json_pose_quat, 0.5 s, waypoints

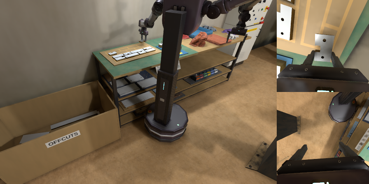R 300 -411 1138, 0 0 -100, 0 100 0, 110. L 446 634 914, 0 0 -100, 17 99 0, 54. Base. Camera -1300 -498 1635, 65 46 -61, 57 -82 0
{"right": {"position": [0.300, -0.411, 1.138], "rotation": [0.001, 0.000, -1.000, 0.000], "gripper": 0.110}, "left": {"position": [0.446, 0.634, 0.914], "rotation": [0.001, -0.086, -0.996, -0.001], "gripper": 0.054}, "base": [0.000, 0.000, 0.000]}

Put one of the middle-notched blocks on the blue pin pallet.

{"right": {"position": [0.302, -0.412, 1.137]}, "left": {"position": [0.514, 0.560, 0.947], "rotation": [0.000, 0.336, -0.942, -0.002], "gripper": 0.044}}
